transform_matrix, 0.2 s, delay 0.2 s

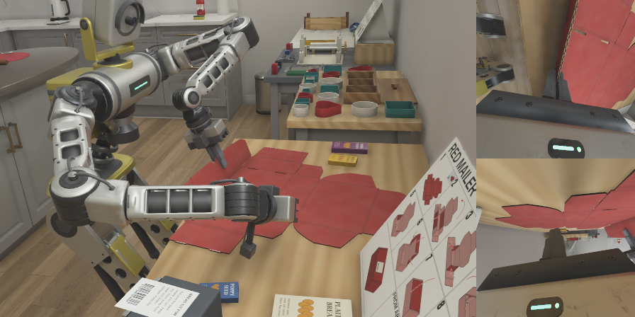R 539 -242 69, 25 80 -55, -97 19 -16, 0. L 312 27 51, 37 9 -93, 92 -17 35, 2. Base. Camera 678 -1076 570, -25 88 -40, 97 25 -5
right matrix: 0.027 -0.969 0.246 0.539 -0.575 0.186 0.797 -0.242 -0.818 -0.163 -0.552 0.069; gripper: 0.000
left matrix: 0.127 0.922 0.367 0.312 0.981 -0.171 0.090 0.027 0.145 0.348 -0.926 0.051; gripper: 0.002
base: 0.000 0.000 0.000

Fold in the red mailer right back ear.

right matrix: 0.084 -0.959 0.270 0.564 -0.498 0.195 0.845 -0.268 -0.863 -0.205 -0.461 0.057
left matrix: 0.152 0.964 0.217 0.329 0.976 -0.182 0.122 0.025 0.157 0.194 -0.968 0.129; gripper: 0.000
